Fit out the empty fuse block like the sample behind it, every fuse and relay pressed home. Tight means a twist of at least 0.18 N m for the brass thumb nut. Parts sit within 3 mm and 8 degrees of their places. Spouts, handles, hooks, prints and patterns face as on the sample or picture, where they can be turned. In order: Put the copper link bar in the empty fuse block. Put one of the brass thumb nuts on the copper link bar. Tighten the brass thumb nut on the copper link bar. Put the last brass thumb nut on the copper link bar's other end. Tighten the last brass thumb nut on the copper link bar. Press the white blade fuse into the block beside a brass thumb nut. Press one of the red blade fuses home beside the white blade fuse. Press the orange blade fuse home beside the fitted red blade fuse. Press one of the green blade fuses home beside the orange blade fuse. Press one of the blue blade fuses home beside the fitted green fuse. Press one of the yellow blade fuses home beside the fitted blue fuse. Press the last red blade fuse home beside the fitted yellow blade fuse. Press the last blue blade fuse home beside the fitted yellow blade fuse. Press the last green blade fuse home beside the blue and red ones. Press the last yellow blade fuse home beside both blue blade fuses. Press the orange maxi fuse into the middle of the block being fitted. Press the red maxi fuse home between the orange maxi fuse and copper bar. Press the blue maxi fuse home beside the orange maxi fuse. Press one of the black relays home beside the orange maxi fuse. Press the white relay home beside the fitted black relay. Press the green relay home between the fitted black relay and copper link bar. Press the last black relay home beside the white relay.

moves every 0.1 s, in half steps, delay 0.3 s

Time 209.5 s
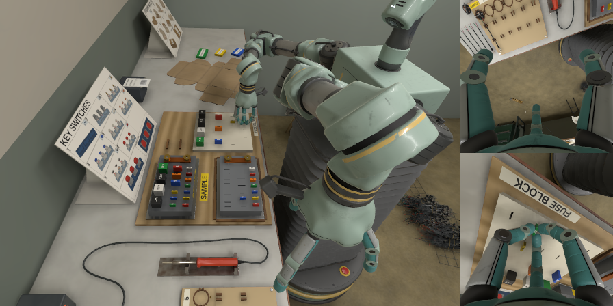C544 R521679483500600500503500400002t500490647i505505645m493506645e539623550 L537601301500600500479500598142t500582647i571459647m429459647e538568366

R501440477500480500500
R501436452500460500500t500536470
R500446424500438500500
R497462394500416500500
R496480372500396500500
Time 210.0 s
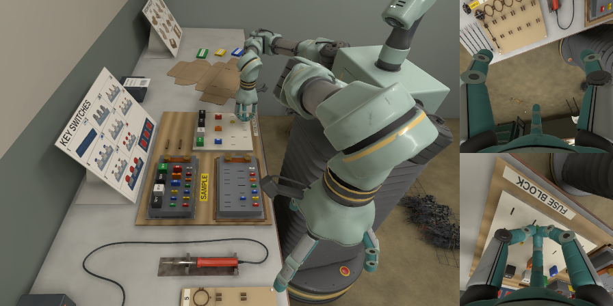C544 R521671480500600500513500401000t500491645i504506644m495506643e535620547 L537601301500600500479500598142t500582647i571459647m429459647e538568366

R497490360500384500500
R497496353500378500500
R498496351500378500500
R498496351500376500500
R498496351499376502500
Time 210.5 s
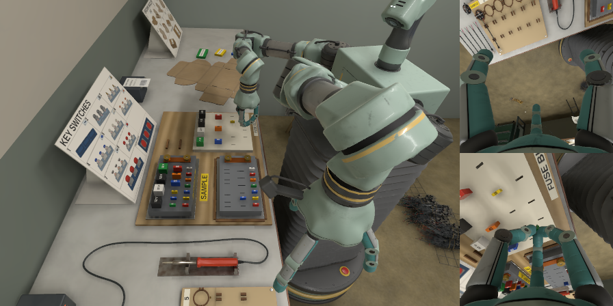C544 R520666453500600500577500436000t500491645i504506644m495506643e516616523 L537601301500600500479500598142t500582647i571459647m429459647e538568366

R497498353499376502500
R497498353497376501500
R497498353498378499500
R497498353498376499500
R495496352500376500500
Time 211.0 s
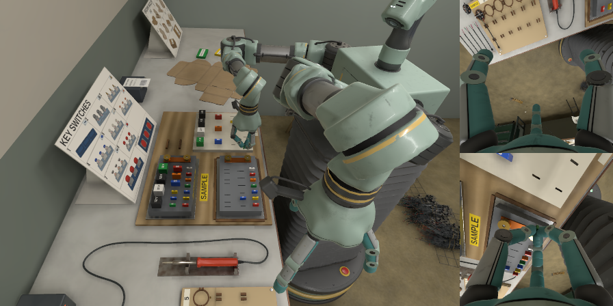C544 R519666425500600501599500513000t500491645i504506644m495506643e506609490 L537601301500600500479500598142t500582647i571459647m429459647e538568366

R495498359499380502500
R495498368497386501500
R497502384497400501500
R499510404497416501500
R500520428497436501500
